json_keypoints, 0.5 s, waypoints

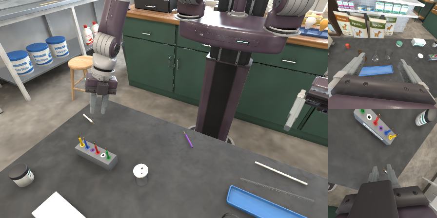R 590 -304 105, 31 -14 -94, 69 -65 33, 26. L 560 294 249, 85 -17 -49, -22 -98 -4, 94. Camera 941 133 542, -68 -34 -65, -46 89 1
{"right": {"points": [552.4, -287.0, 218.1, 574.3, -288.7, 97.9, 605.9, -318.4, 112.8]}, "left": {"points": [457.8, 314.2, 308.4, 547.8, 238.1, 247.0, 572.4, 349.4, 251.2]}}

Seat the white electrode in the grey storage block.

{"right": {"points": [566.1, -312.7, 200.0, 560.8, -339.1, 80.5, 603.2, -359.5, 93.1]}, "left": {"points": [458.1, 314.2, 308.3, 548.0, 238.1, 246.9, 572.7, 349.3, 251.0]}}
